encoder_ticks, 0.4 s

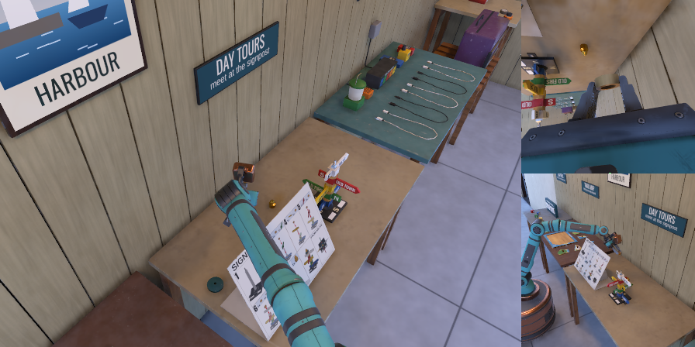R joints 30 21 77 -33 47 49, 835 -540 205, 32 -63 -71, 90 45 0, 34. Base. Camera 249 167 1203, 43 -58 -70, -79 -61 2
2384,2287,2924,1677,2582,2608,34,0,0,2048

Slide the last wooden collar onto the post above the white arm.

2484,2288,2864,1784,2590,2440,25,0,0,2048
